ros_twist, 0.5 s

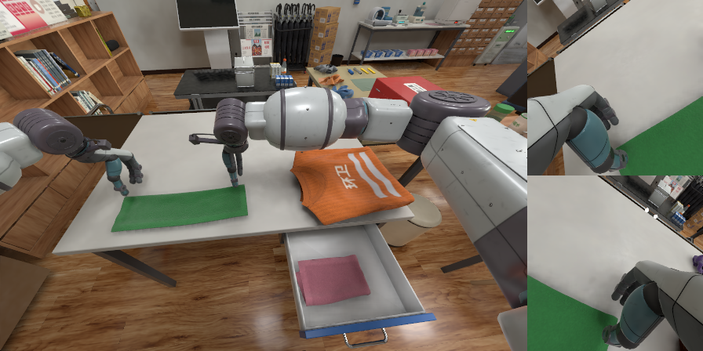R 651 53 868, -30 0 -95, 95 0 -30, 53, tips 21 21 154, 30 94 154, 6 95 155. L 650 417 868, -31 0 -95, -95 1 31, 52, tips 22 -22 153, 30 -94 154, 6 -94 155. Base. Head -6 49. Camera 225 -8 1349, 66 -6 -75, -10 -100 0

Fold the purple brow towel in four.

right_twist: {linear: {x: 0.066, y: -0.039, z: 0.084}, angular: {x: 0.00, y: -0.23, z: -0.10}}
right_gripper: {position: 0.053}
right_thumb: {thumb_x: 0.000, thumb_y: 0.000, thumb_z: 0.000}
right_index: {index_x: 0.000, index_y: 0.000, index_z: 0.000}
right_middle: {middle_x: 0.000, middle_y: 0.000, middle_z: 0.000}
left_twist: {linear: {x: 0.051, y: -0.021, z: 0.073}, angular: {x: -0.02, y: -0.23, z: -0.15}}
left_gripper: {position: 0.052}
left_thumb: {thumb_x: 0.000, thumb_y: 0.000, thumb_z: 0.000}
left_index: {index_x: 0.000, index_y: 0.000, index_z: 0.000}
left_middle: {middle_x: 0.000, middle_y: 0.000, middle_z: 0.000}
cmd_vel: {linear: {x: 0.000, y: 0.000}, angular: {z: 0.000}}
head: {pan: 0.00, tilt: 0.00}
